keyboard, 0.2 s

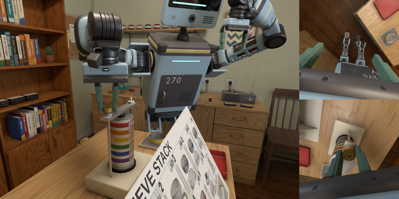R -113 148 480, 0 100 1, -99 0 -17, 28. L 389 -34 881, 0 100 0, -95 0 -30, 110. Base. Camera 421, 0 25 97, 100 -2 0

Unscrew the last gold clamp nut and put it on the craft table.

R> w1 e13 z15
